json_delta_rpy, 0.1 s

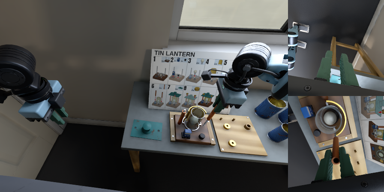R 512 -237 178, 0 -1 -100, 100 -5 0, 14. L 391 304 206, 0 1 -100, 100 7 0, 17. Base. Head 6 50. Camera 199 8 582, 64 7 -77, 11 -99 0

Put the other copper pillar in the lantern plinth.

{"right": {"position": {"x": 0.0, "y": -0.1, "z": -14.3}, "grip": 0.00}}
